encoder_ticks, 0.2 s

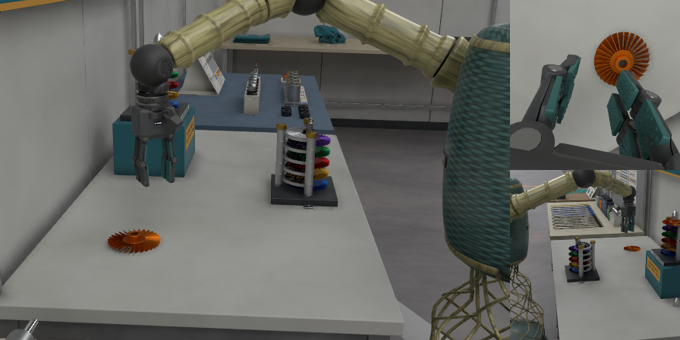R joints 116 6 58 78 -57 -71 109, 806 131 148, -1 -1 -100, 77 64 -2, 44. Torso joints 565. Base. Camera 365 1388 579, 17 -94 -30, -98 -19 3
3368,2114,2710,2939,1403,1238,3288,44,565,0,0,2048

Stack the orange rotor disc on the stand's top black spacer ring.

3329,2066,2698,2862,1401,1249,3269,47,564,0,0,2048
